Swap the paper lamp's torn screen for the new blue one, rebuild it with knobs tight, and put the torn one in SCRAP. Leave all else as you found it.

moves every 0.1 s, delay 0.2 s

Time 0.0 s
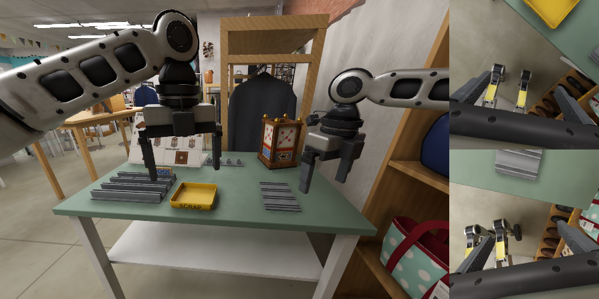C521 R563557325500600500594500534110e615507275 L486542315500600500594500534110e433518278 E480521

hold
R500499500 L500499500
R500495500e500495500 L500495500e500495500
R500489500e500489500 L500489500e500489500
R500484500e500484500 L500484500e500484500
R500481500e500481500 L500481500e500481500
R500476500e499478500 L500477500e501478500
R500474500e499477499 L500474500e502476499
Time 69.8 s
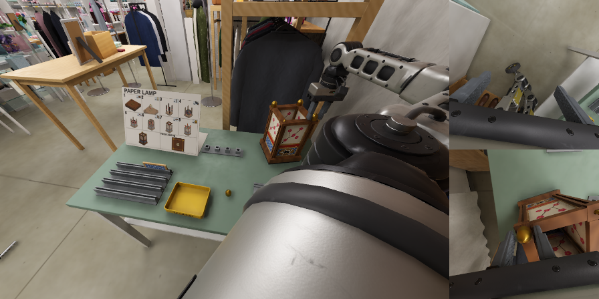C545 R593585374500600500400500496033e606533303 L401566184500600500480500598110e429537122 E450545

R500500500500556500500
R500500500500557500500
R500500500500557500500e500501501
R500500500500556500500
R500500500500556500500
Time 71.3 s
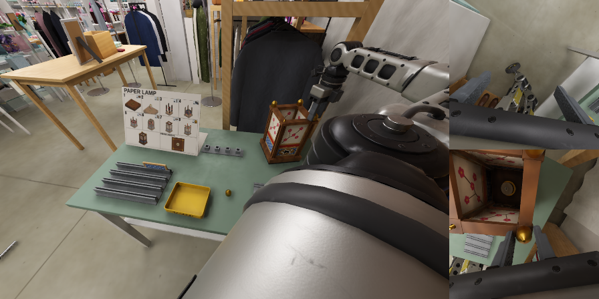C545 R593585374500600500599500513033e606532303 L401566184500600500480500598110e429537122 E450545

R500500500500557500500
R500500500500556500500e500502501
R500500500500556501500
R500500500500557501500
R500500500500553500500
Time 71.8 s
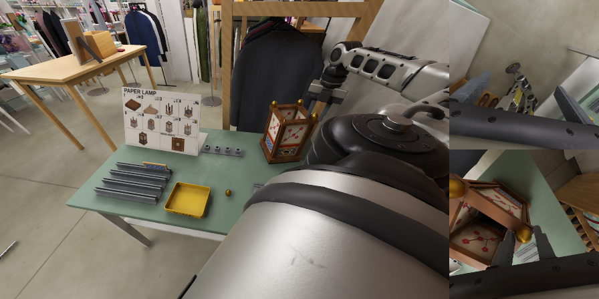C545 R593585374500600500569499428033e606532303 L401566184500600500480500598110e429537122 E450545

R500500500500533499500
R500500500500512500500
R500500500
R500500500500500500467
hold
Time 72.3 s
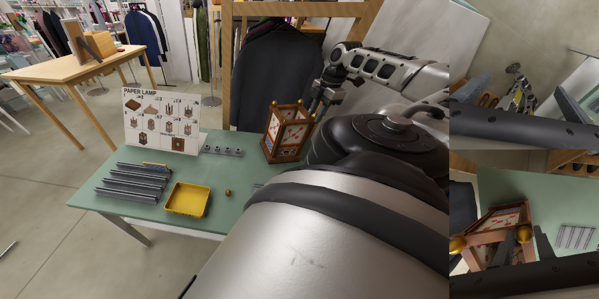C545 R593585374500600500514500401033e606531303 L401566184500600500480500598110e429537122 E450545

hold
hold
R500500500500496500500
R500500500500477500500e500503501
R500500500500456500500
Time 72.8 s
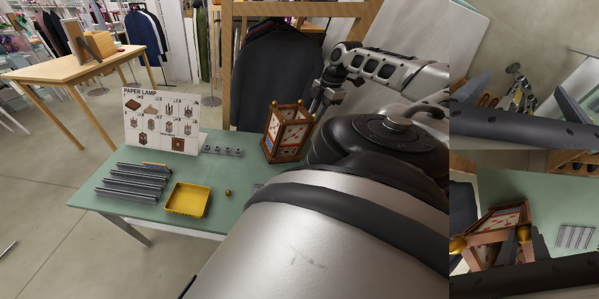C545 R593585374500600500515500401024e606531303 L401566184500600500480500598110e429537122 E450545

R500500500500445500500
R500500500500443500500
R500500500500444500500e500501501
R500500500500444500500
R500500500500443500500
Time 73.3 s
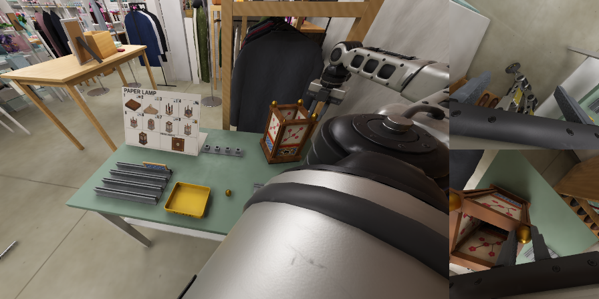C545 R593585374500600499584500446024e606532303 L401566184500600500480500598110e429537122 E450545

R500500500501443500500e501502499
R500500500501443500500
R500500500500444500500
R500500500500444500500
R500500500500443500500e500502501
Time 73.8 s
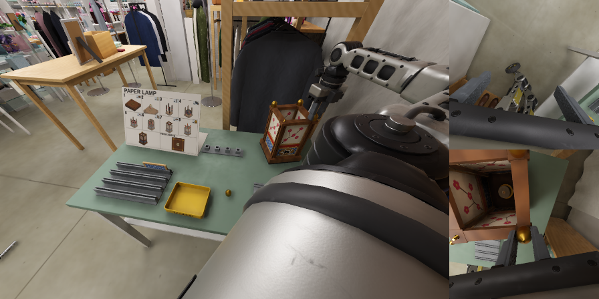C545 R593585374500600500589500546024e606532303 L401566184500600500480500598110e429537122 E450545

R500500500500443500500
R500500500500443500500
R500500500501444500500
R500500500501444500500e501502499
R500500501501443500500
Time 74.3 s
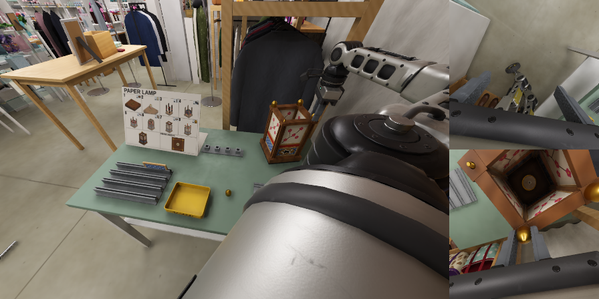C545 R593585374500600500504501600024e606532303 L401566184500600500480500598110e429537122 E450545

R500500501501443500500
R500500501501443500500
R500500500501443500500e501502499
R500500500501444500500
R500500500501448500515
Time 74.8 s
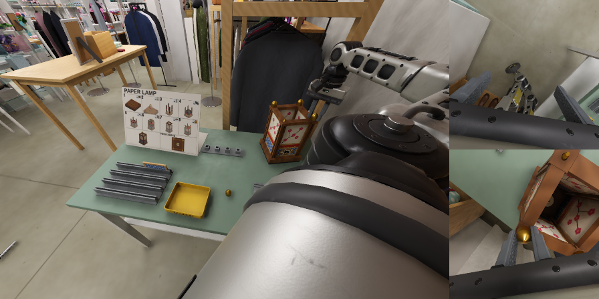C545 R593585374500600500410500544024e606532303 L401566184500600500480500598110e429537122 E450545

R500500500500467500509
R500500500500487500500
hold
hold
hold
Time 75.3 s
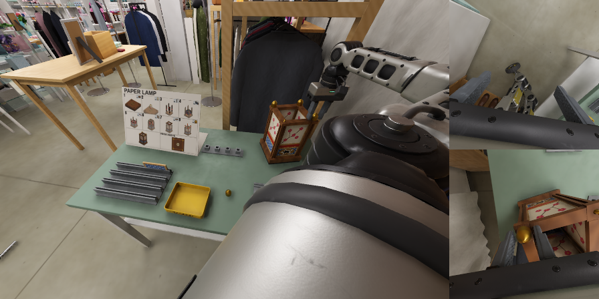C545 R593585374500600500400500495033e606532303 L401566184500600500480500598110e429537122 E450545

R500500500500524500500
R500500500500547500500e500502501
R500500500500556500500
R500500500500556500500
R500500500500556500500
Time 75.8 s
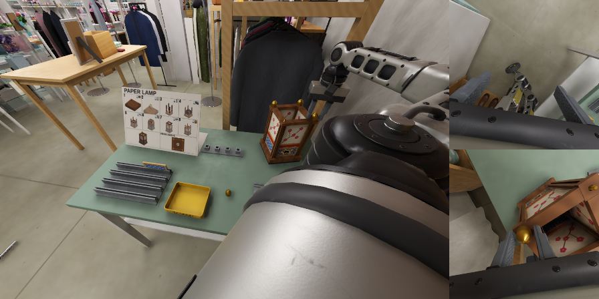C545 R593585374500600500412500548033e606532303 L401566184500600500480500598110e429537122 E450545

R500500500500557500500e500501501
R500500500500557500500
R500500500500556500500
R500500500500556500500e500501500
R500500500500557500500
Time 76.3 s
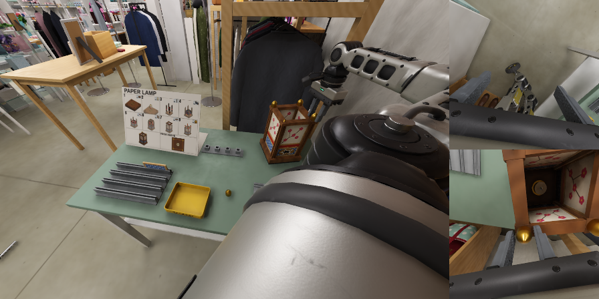C545 R593585374500600500497500600033e606532303 L401566184500600500480500598110e429537122 E450545

R500500500500557500500
R500500500500556500500
R500500500500556500500e500502501
R500500500500557500500
R500500500500557500500
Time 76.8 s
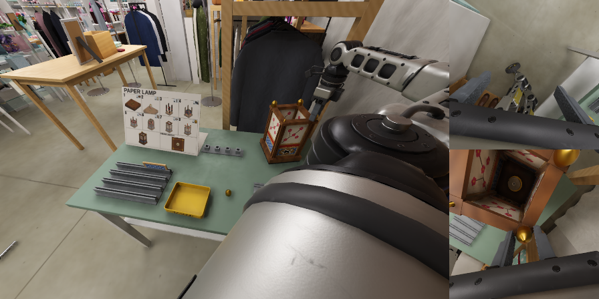C545 R593585374500600500585500553033e606532303 L401566184500600500480500598110e429537122 E450545

R500500500500556500500
R500500500500556500500e500502501
R500500500500557500500
R500500500500557500500
R500500500501556500500
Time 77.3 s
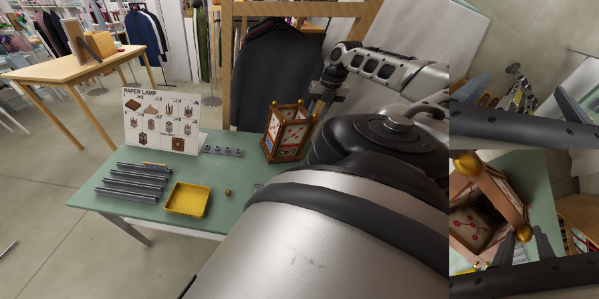C545 R593585374500600499588499452033e605532303 L401566184500600500480500598110e429537122 E450545

R500500500501556500500e501502499
R500500500500557500500
R500500500500557500500
R500500500500556500500
R500500500500556500500e500502501
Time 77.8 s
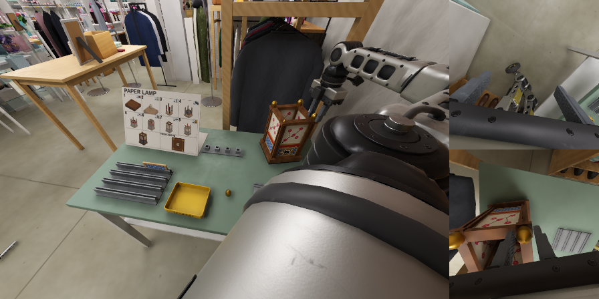C545 R593585374500600500502500400033e606532303 L401566184500600500480500598110e429537122 E450545

R500500500500553500500
R500500500500534500500
R500500500
hold
R500500500500500500467
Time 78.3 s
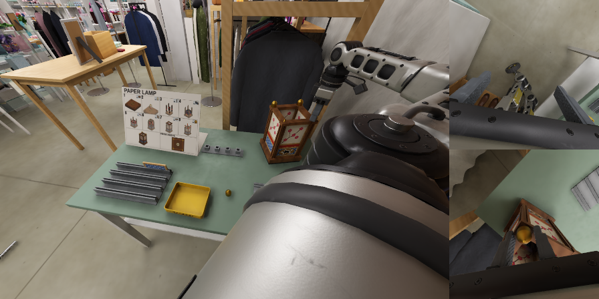C545 R593585374500600500436500423033e606532303 L401566184500600500480500598110e429537122 E450545

hold
hold
hold
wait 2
R500500500500476500500
R500500500500453500500
